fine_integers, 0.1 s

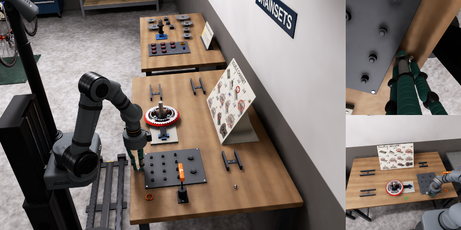R 331 38 17, 0 0 -100, -36 -93 0, 24. Base. Camera 449 -1100 1070, 4 82 -57, 100 -8 -5
33069,3778,1678,30861,-5819,14,2409,0,0,0

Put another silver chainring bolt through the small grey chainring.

33075,3759,1687,30886,-5684,14,1313,1,0,0
